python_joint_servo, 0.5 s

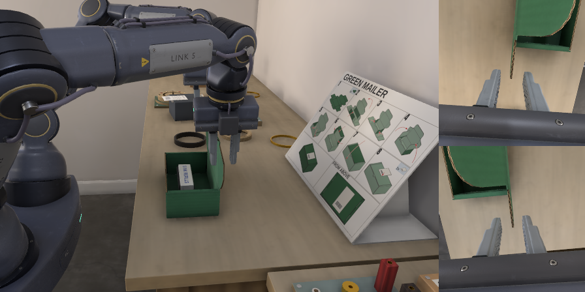R joints 15 32 48 77 -33 84 -57, 506 -132 158, 3 19 -98, 100 0 3, 27. L joints 15 30 43 77 -29 84 -62, 504 150 159, 3 -19 -98, -100 -1 -3, 30. Torso joints 385. Base. Camera 395 -753 445, 15 91 -39, 99 -15 4
right.servo_j([0.268, 0.566, 0.845, 1.339, -0.574, 1.474, -1.002])
right.gripper.move(0.027)
left.servo_j([0.259, 0.516, 0.746, 1.345, -0.500, 1.457, -1.075])
left.gripper.move(0.030)
torso.move(0.385)
base.move(0.000, 0.000, 0.000)

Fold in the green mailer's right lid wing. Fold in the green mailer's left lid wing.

right.servo_j([0.272, 0.582, 0.833, 1.376, -0.583, 1.428, -0.992])
right.gripper.move(0.013)
left.servo_j([0.264, 0.530, 0.737, 1.385, -0.509, 1.408, -1.065])
left.gripper.move(0.021)
